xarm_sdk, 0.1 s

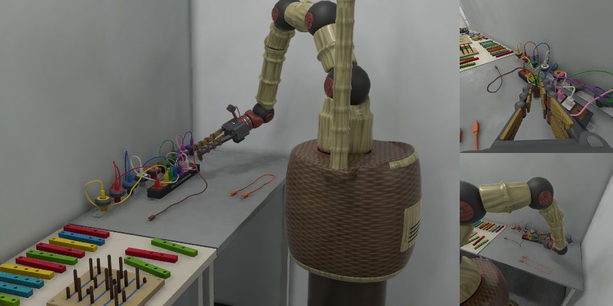R 610 -103 123, 45 80 -40, 87 -49 0, 16. Base. Camera -613 1675 734, 51 -82 -28, -85 -53 0
arm.set_servo_cartesian([610.3, -102.9, 122.5, -179.6, -66.7, 60.0])
arm.set_gripper_position(102)
base.move(0.0, 0.0, 0.0)

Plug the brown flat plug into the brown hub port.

arm.set_servo_cartesian([619.0, -122.4, 120.0, -180.2, -71.9, 43.1])
arm.set_gripper_position(0)
base.move(0.0, 0.2, 0.0)
